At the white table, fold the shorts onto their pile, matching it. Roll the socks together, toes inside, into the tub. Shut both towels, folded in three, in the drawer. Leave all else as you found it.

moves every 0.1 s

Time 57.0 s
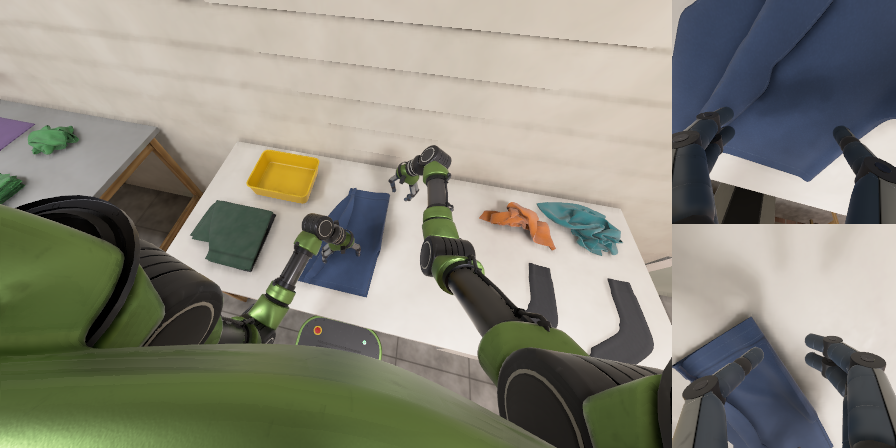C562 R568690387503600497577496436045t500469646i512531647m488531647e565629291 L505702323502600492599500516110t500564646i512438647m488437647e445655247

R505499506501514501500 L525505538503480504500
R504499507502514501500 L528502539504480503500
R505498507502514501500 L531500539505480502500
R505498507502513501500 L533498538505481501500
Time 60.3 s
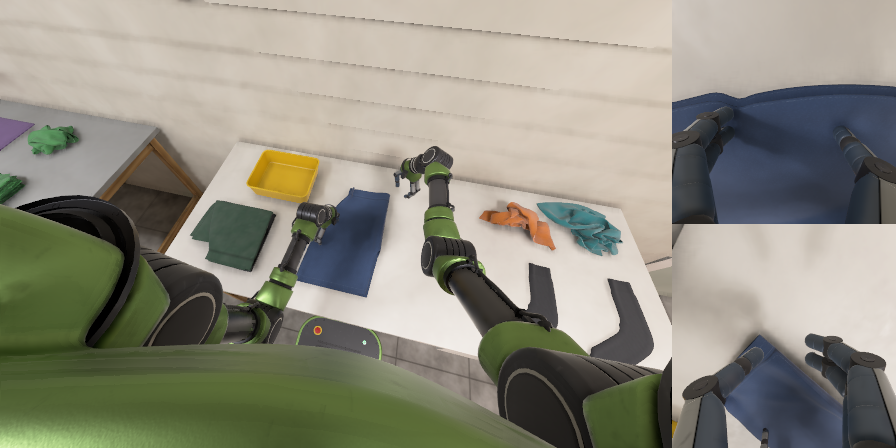C562 R570690391500600500558500419045t500469646i512531647m488531647e566629291 L489710353500600501561500579110t500564646i512438647m488437647e449655257

L478499505500496500500
L477499505500497501500
L477499505500497501500
L478499505500497500500
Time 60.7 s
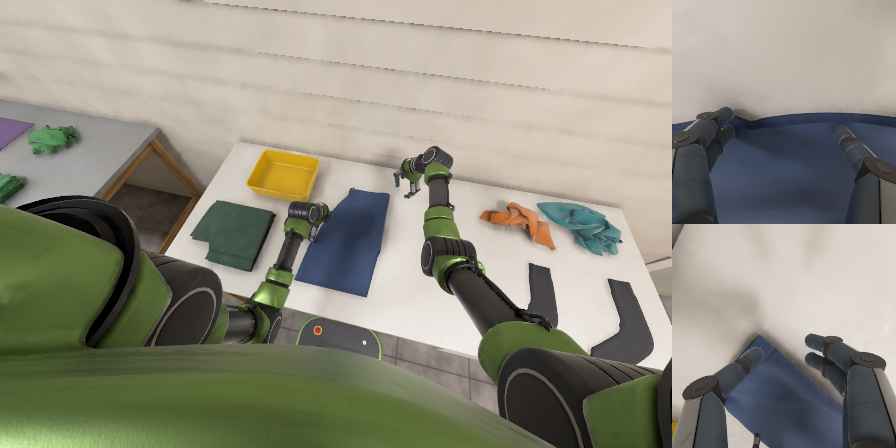C562 R570690391500600500558500419045t500469646i512531647m488531647e566629291 L482710354500600500558500581110t500564646i512438647m488437647e449655256

L478499505500496500500
L479498505
L479496506500497501500
L481490506
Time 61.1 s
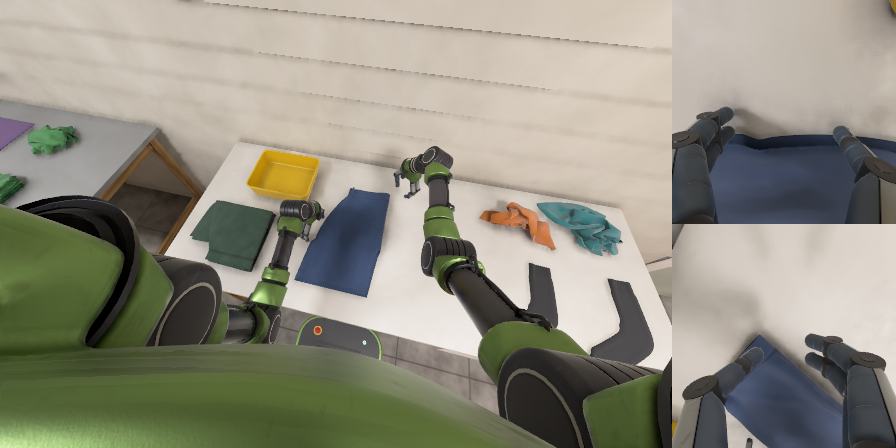C562 R570690391500600500558500419045t500469646i512531647m488531647e566629291 L475709357500600500555500584110t500564646i512438647m488437647e448655256

L484485505
L489481504
L492480503
R500499499 L496481503
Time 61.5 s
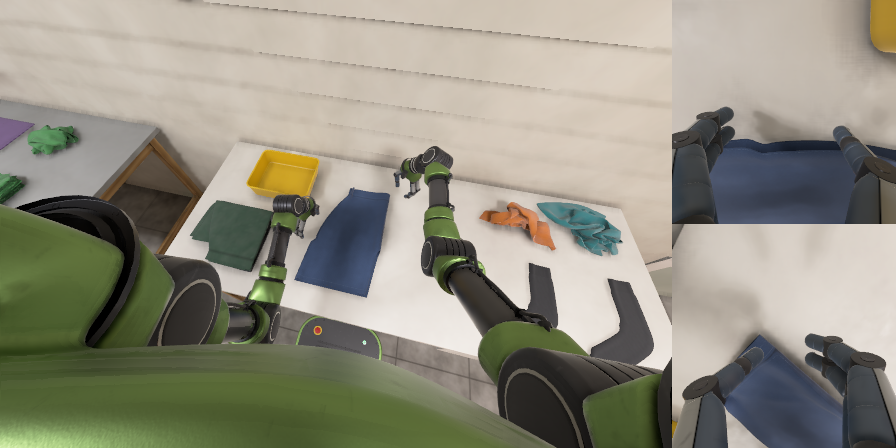C562 R570690391500600500558500419045t500469646i512531647m488531647e566629291 L470704358500600500554500584110t500564646i512438647m488437647e448655258

L497485502
L499490501
hold
L500498499
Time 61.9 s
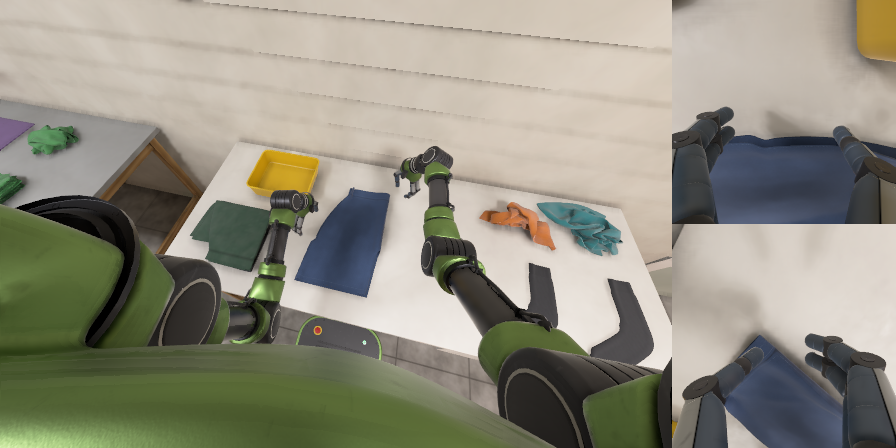C562 R570690391500600500558500419045t500469646i512531647m488531647e566629291 L469700359499600500554500584110t500564646i512438647m488437647e448655259

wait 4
L501499499
hold
L501499499
hold
hold
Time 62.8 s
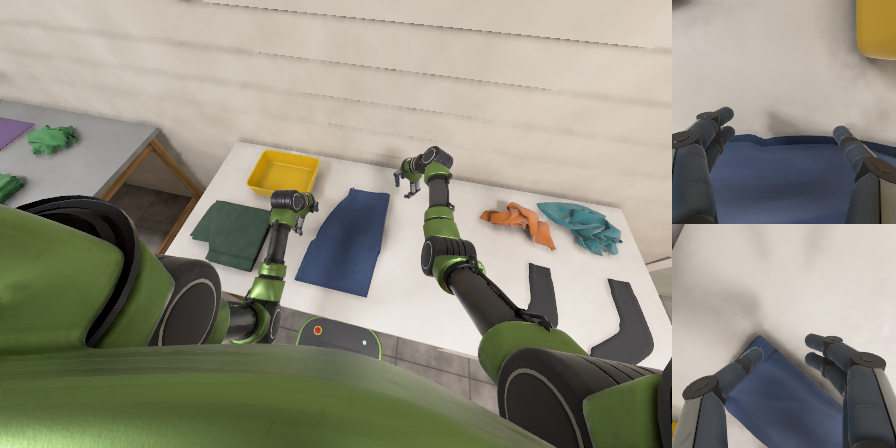C562 R570690391500600500558500419045t500469646i512531647m488531647e566629291 L470700359499600500554500584110t500564646i512438647m488437647e448655259

R498499500499501499500t500497500i500502500m500502500 L506496501t500493500i500507500m500508500
R496499500498502499500 L513492503499501500500t500489500i500511500m500511500
R493499501497504499500 L522488509498502501500t500489500i500511500m500511500
R492498502497505499500 L529487514496503501500t500489500i500511500m500511500
